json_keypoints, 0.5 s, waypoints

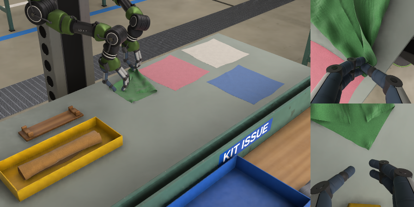R 394 -81 884, 28 16 -95, 80 51 32, 28, tips 0 -23 146, 12 22 147, -12 22 146. L 239 147 840, 21 0 -98, -91 -36 -20, 0, tips 0 5 144, 12 -2 146, -12 -3 146. Base. Camera 1497 -982 1724, -59 60 -54, 71 71 2
{"right": {"points": [360.5, -99.2, 997.5, 374.7, -92.9, 876.1, 412.8, -68.3, 891.3], "thumb": [0.0, -23.2, 145.6], "index": [11.5, 21.9, 146.5], "middle": [-11.5, 21.6, 146.2]}, "left": {"points": [214.3, 146.7, 957.5, 230.2, 143.6, 838.2, 248.4, 150.8, 842.1], "thumb": [0.0, 5.2, 144.4], "index": [11.5, -2.1, 145.7], "middle": [-11.5, -3.4, 145.9]}, "base": [0.0, 0.0, 0.000]}

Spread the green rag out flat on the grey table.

{"right": {"points": [381.3, -47.1, 977.9, 384.7, -45.2, 855.6, 418.4, -12.6, 866.5], "thumb": [0.0, -24.1, 145.5], "index": [11.5, 21.6, 146.6], "middle": [-11.5, 21.9, 146.3]}, "left": {"thumb": [0.0, -24.9, 124.0], "index": [11.5, 21.6, 131.6], "middle": [-11.5, 20.0, 131.4]}}
